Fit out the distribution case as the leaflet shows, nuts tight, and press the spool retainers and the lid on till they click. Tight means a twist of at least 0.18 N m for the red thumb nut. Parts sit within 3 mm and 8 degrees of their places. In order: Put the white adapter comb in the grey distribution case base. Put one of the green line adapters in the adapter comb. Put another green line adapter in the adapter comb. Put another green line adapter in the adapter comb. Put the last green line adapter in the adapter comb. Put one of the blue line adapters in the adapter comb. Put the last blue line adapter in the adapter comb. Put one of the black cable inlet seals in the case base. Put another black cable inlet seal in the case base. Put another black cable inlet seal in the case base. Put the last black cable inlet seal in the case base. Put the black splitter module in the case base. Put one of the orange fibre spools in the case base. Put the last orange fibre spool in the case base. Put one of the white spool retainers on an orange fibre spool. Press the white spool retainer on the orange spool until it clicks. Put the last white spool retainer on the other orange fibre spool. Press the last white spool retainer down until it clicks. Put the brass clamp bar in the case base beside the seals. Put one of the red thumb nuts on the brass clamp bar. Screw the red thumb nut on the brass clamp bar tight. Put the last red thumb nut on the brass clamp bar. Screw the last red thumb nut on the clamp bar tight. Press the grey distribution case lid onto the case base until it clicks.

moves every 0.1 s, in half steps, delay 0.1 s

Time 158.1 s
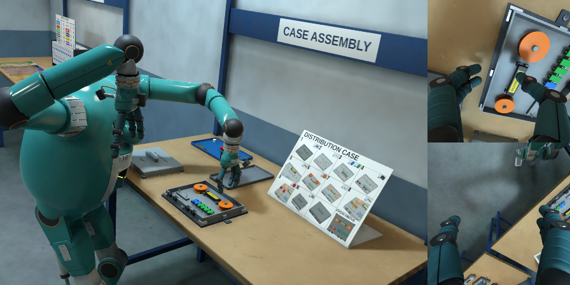C520 R452600510500600500519500598126t500425646i512574647m488574647e389577487 L528679624500600500438500421057t500538646i512464646m488463647e500609690

L504496627502500501500
L506496628
L504498630
L503498629
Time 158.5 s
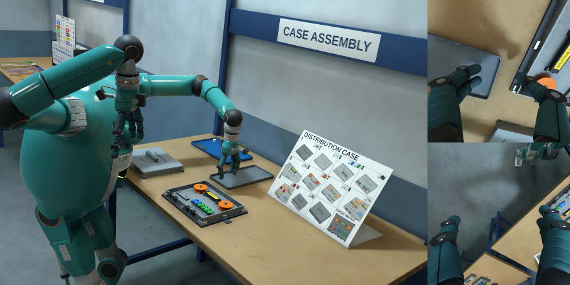C520 R452601510500600500519500598126t500425646i512574647m488574647e389577487 L529678656500600500438500421057t500538646i512463646m488463647e490605719

L504498624
L505500625
L506502628
L506502628
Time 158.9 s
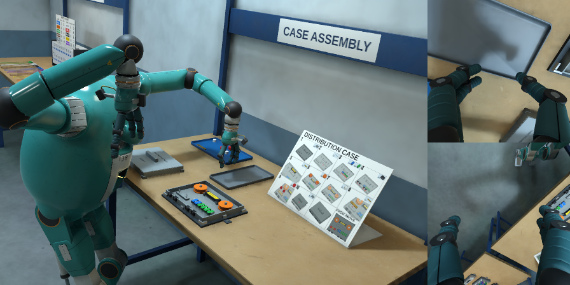C520 R452601510500600500519500598126t500425646i512574647m488574647e389577487 L530678683500600500438500421057t500538646i512463646m488463647e478601735

L506502628e448478547
L504502627
L504504627
L505506625
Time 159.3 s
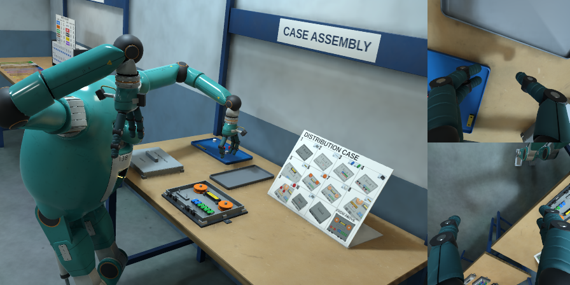C520 R452601510500600500519500598126t500425646i512574647m488574647e389577487 L531678708500600500438500421057t500538646i512463646m488463647e470598742

L507508627
L506512621
L504514613503498500500
L503516583
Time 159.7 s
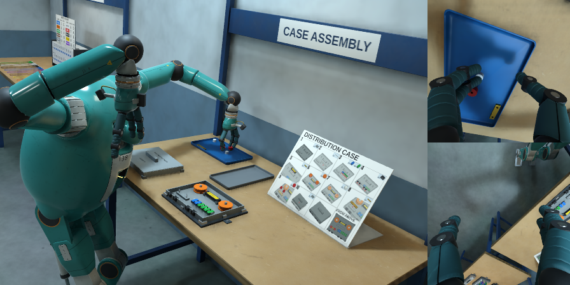C520 R452601510500600500519500598126t500425646i512574647m488574647e389577487 L533680734500600500438500421057t500538646i512463646m488463647e463598747

L501516552
L500512524
L500504507500500500500
hold
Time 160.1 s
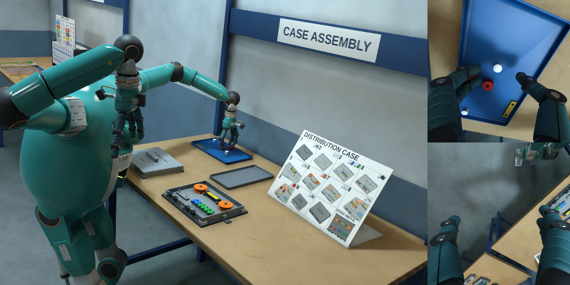C520 R452601510500600500519500598126t500425646i512574647m488574647e389577487 L533683744500600500439500421057t500538646i512463646m488463647e462600748

hold
Lt500496500i500504500m500504500
Lt500488500i500512500m500512500
Lt500488500m500512500
Lt500488500i500512500m500512500
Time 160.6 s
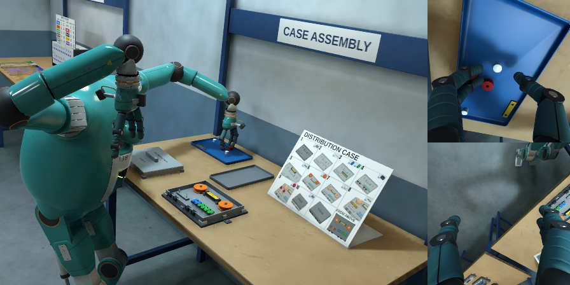C520 R452601510500600500519500598126t500425646i512574647m488574647e389577487 L533683744500600500439500421045t500531646i512469647m488469647e462600748

Lt500496499i500503499m500503499
Lt500487496i500510497m500510497
Lt500498500i500502500m500502500
Lt500488496i500509498m500510498
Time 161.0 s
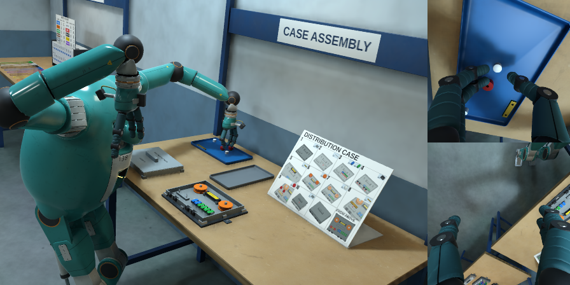C520 R452601510500600500519500598126t500425646i512574647m488574647e389577487 L533683744500600500439500421021t500518644i512480645m488480645e462600748

Lt500503502i500499502m500500502
Lt500494499i500504499m500505499
Lt500506502i500498501m500497501
L500506500
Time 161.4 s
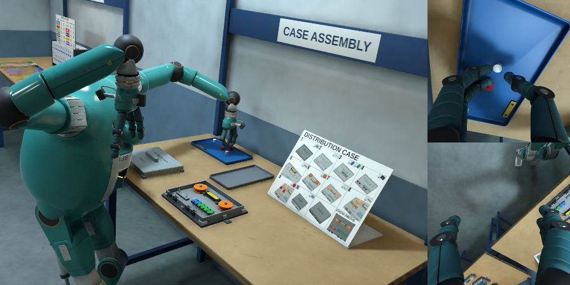C520 R452601510500600500519500598126t500425646i512574647m488574647e389577487 L533683744500600500439500421017t500516644i512482645m488483646e462600748

L501514498i500498501
L501526498t500502501
L500532500
L500528500
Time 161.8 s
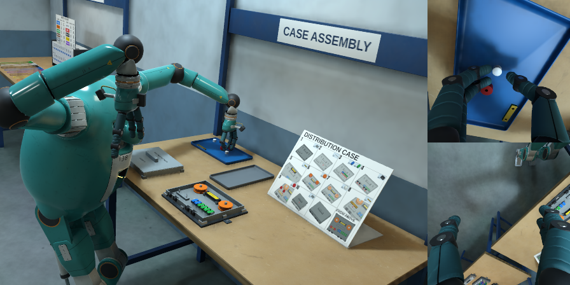C520 R452601510500600500519500598126t500425646i512574647m488574647e389577487 L533688744500600500439500421024t500521645i512480646m488480646e463602747

L500518500
L500510500
hold
hold
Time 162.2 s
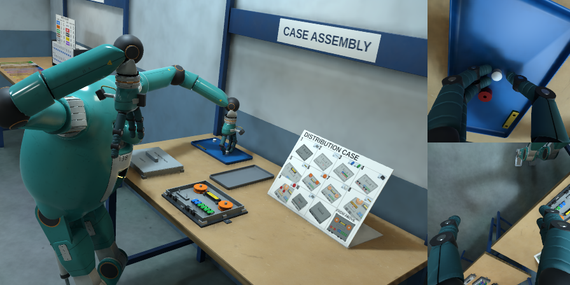C520 R452601510500600500519500598126t500425646i512574647m488574647e389577487 L533691744500600500439500421024t500521645i512480646m488480646e464603747

hold
Lt500495500i500504500m500504500
hold
Lt500495500i500504500m500504500
Lt500495500i500504500m500504500
Lt500495500i500504500m500504500
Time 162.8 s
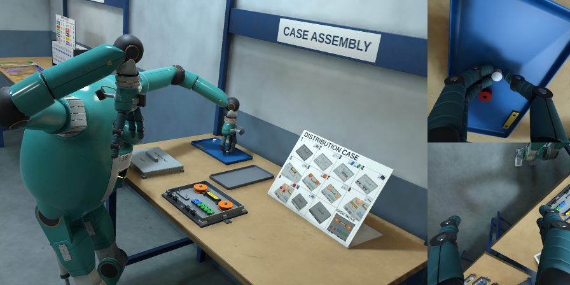C520 R452601510500600500519500598126t500425646i512574647m488574647e389577487 L533691744500600500439500421015t500516645i512484646m488484646e464603747

Lt500495500i500504500m500504500
Lt500500499i500505500m500502500
Lt500497498i500501499
Lt500494497i500503498m500504498
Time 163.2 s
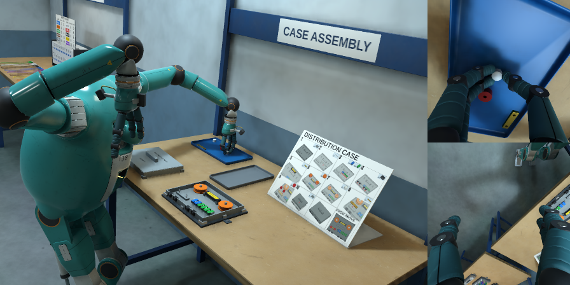C520 R452601510500600500519500598126t500425646i512574647m488574647e389577487 L533690744500600500439500421011t500514646i512486647m488486647e464603747

hold
L498488499t500495499m500503499
L497468493
L493452468m500503499
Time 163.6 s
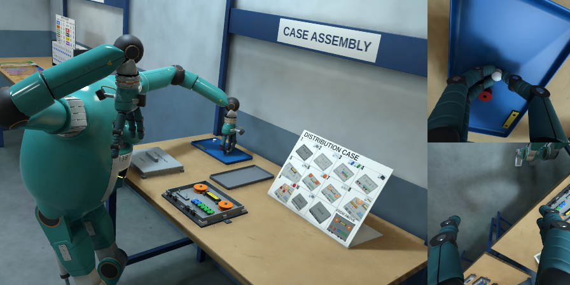C520 R452601510500600500519500598126t500425646i512574647m488574647e389577487 L533689744500600500439500421009t500513645i512486646m488486646e463601747

L482452429e488464504
L473458396
L467470379
L467480377t500495498m500504498
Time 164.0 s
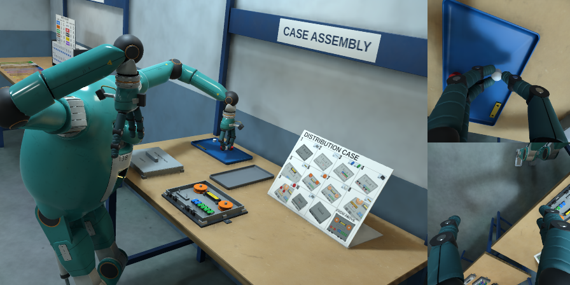C520 R452600510500600500519500598126t500425646i512574647m488574647e389577487 L530680730500600501439501421010t500513645i512486646m488486646e461596748

L468484375
L467488372
L466492371
L466494374e547510467
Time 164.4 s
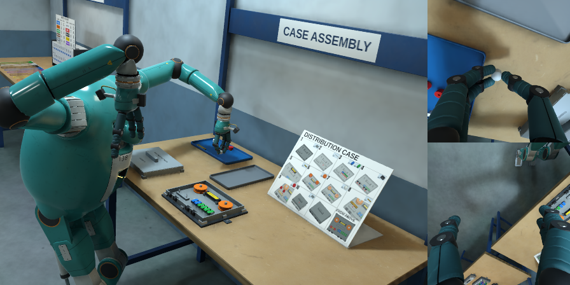C520 R452601510500600500519500598126t500425646i512574647m488574647e389577487 L522676703500600501439501421009t500512645i512486646m488486646e464596746

L468496375499500502500e552506461
L467498372
L466498374
L466504374499500502500
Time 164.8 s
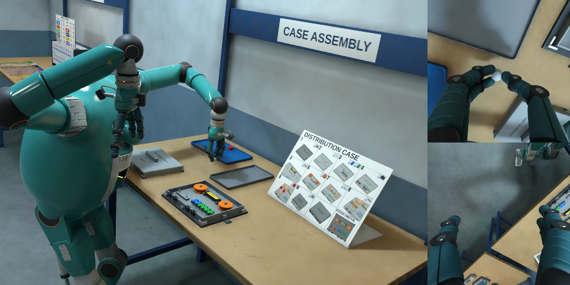C520 R452600510500600500519500598126t500425646i512574647m488574647e389577487 L515675676500600501439501421009t500512645i512486646m488486646e475598737

L468504375
L469508376
L469512381e555520407
L473516403
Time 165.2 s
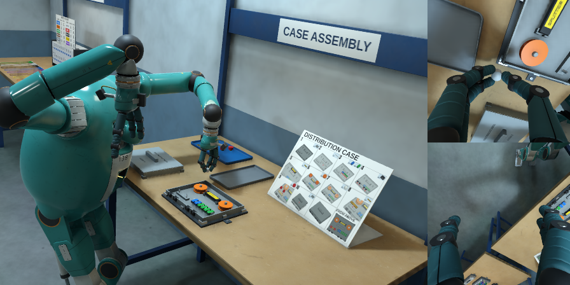C520 R452601510500600500519500598126t500425646i512574647m488574647e389577487 L507676649499600501439500421009t500512645i512486646m488486646e489604720

L481518433
L491514464
L496506488
hold
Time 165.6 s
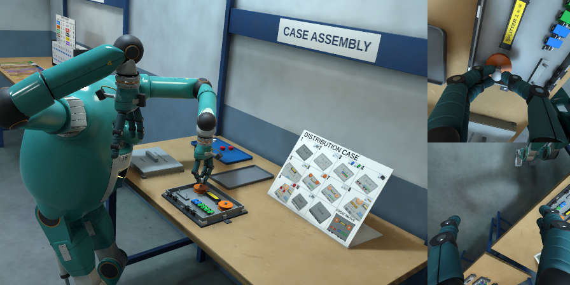C520 R452601510500600500519500598126t500425646i512574647m488574647e390577487 L503679633499600501439500421009t500512645i512486646m488486646e496608706

hold
hold
hold
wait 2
L501504498
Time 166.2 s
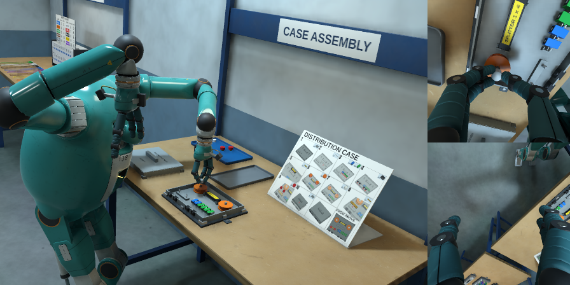C520 R452601510500600500519500598126t500425646i512574647m488574647e389577487 L503679633499600501439500421009t500512645i512486646m488486646e496608706

L501508498498500499500
L501512498
L500516500
L500516500
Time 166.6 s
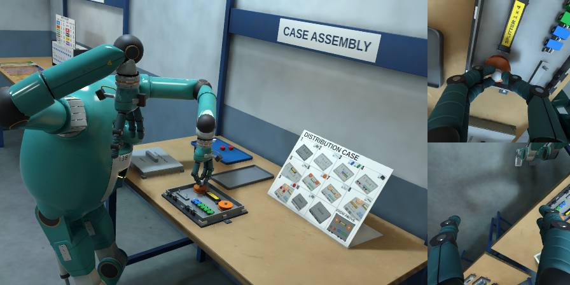C520 R452601510500600500519500598126t500425646i512574647m488574647e389577487 L503682633500600500439500421009t500512645i512486646m488486646e496609706

L500514500
hold
L500502500
hold
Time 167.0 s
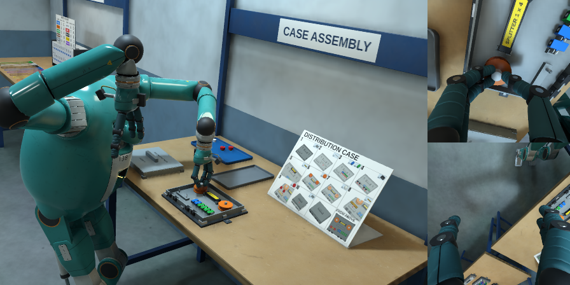C520 R452601510500600500519500598126t500425646i512574647m488574647e389577487 L503683633500600500439500421009t500512645i512486646m488486646e496610706

hold
Lt500498499i500502500m500502500
L500498500t500499500i500501500m500501500
Lt500502500i500498500m500498500
Lt500503500i500497500m500497500
L500498500t500504500i500496500m500496500
L500494500i500496500m500496500
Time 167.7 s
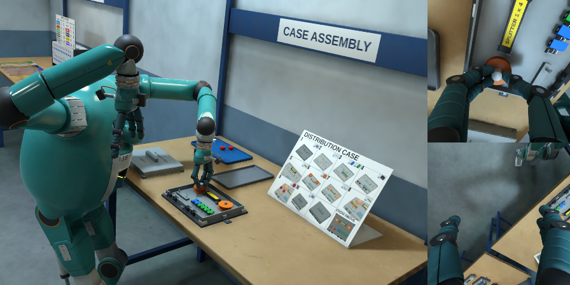C520 R452601510500600500519500598126t500425646i512574647m488574647e389577487 L503683633500600500439500421014t500515645i512484646m488484646e496610706

L502484501t500504500i500498500m500498500
L504478505t500503500
L511480515
L517490524i500499500
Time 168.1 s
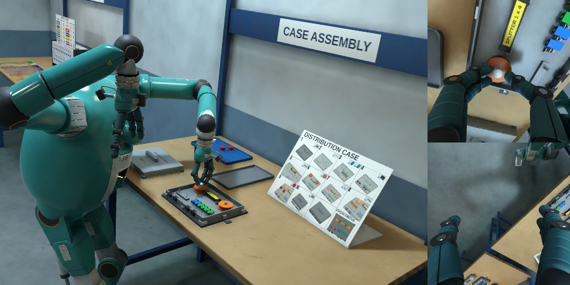C520 R452601510500600500519500598126t500425646i512574647m488574647e389577487 L503680633500600500439500421021t500519646i512482646m488481646e495608708

L517500521t500501500
L510508514
L504514505
L502516501
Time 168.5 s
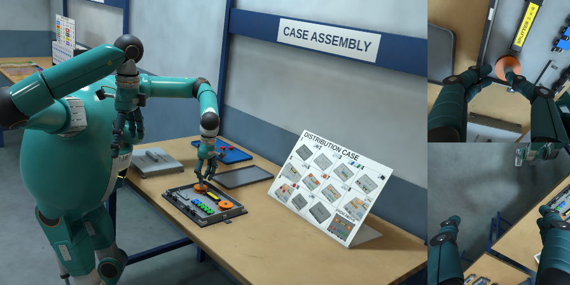C520 R452601510500600500519500598126t500425646i512574647m488574647e389577487 L506680637500600500439499421022t500520646i512481646m488481646e494608710

L500518500
L502522501
L503522502503500500500
L503518502t500503502
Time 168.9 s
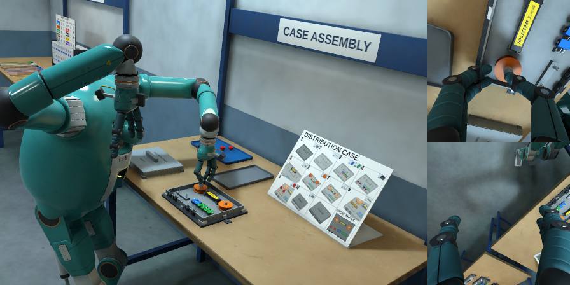C520 R451601510500600500519500598126t500425646i512574647m488574647e389577487 L506681637499600499438499421020t500518644i512481646m488481646e494609711

L504510505t500504502
L504502505t500505503
L503492502
L500484500
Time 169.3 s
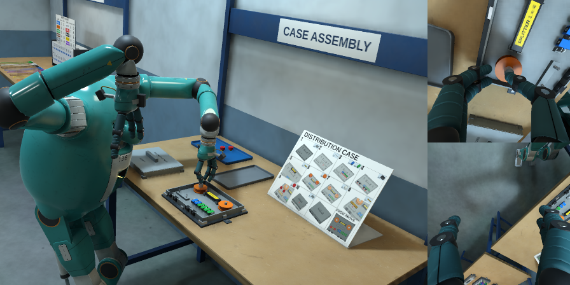C520 R452601510499600500519500598126t500425646i512574647m488574647e390577487 L506680637499600500438499421022t500520645i512481646m488481646e494608711

L498486499
Lt500499499
L500500500t500498499
hold
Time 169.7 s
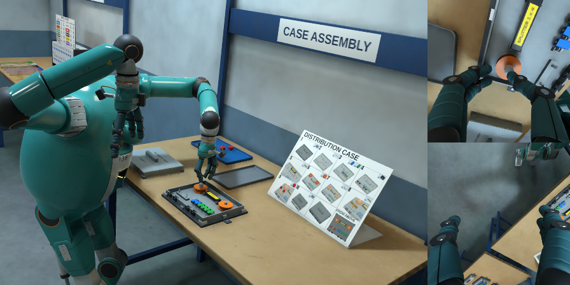C520 R452600510500600500519500598126t500425646i512574647m488574647e389577487 L506678637500600500438500421023t500521646i512481646m488481646e494607711

hold
hold
L501496520500486500500t500497499i500501500m500501500
L504494547500470500500t500493498i500504499m500504499
L507494581500448500500t500497499i500502500m500501500
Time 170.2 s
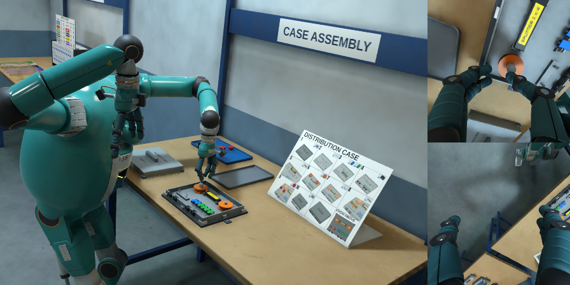C520 R452601510500600500519500598126t500425646i512574647m488574647e389577487 L507678640500600500444500417021t500519645i512481646m488482646e494607712

L507496605500430500500t500501500i500500501e449476587
L509498621500420500500t500503501i500499501e436470592
L510498626500416500500
L510498626500416500500
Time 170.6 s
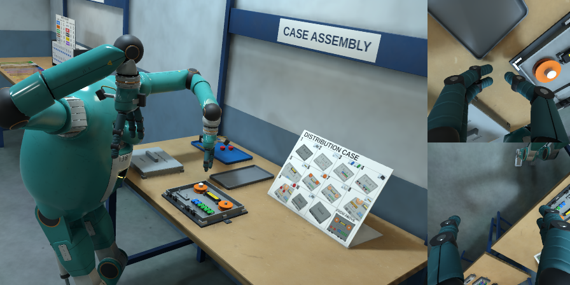C520 R452600510500600500519500598126t500425646i512574647m488574647e389577487 L509677667500600500502500400019t500519645i512482647m488483646e479601734

L508500628500416500500
L508500628500416500500
L510500626500416500500
L510500629500414500500
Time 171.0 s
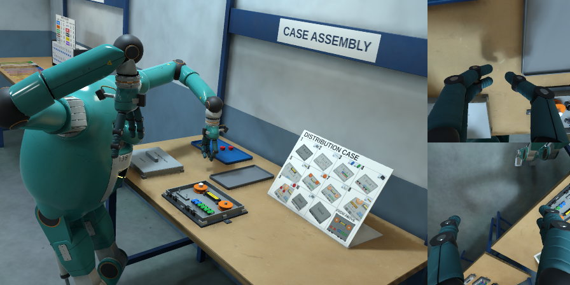C520 R452601510500600500519500598126t500425646i512574647m488574647e389577487 L511677691500600499555499416020t500519645i512482647m488483646e466596745

L510502629500414500500
L510502626502416501500
L510502626502416501500
L511502627501416498500
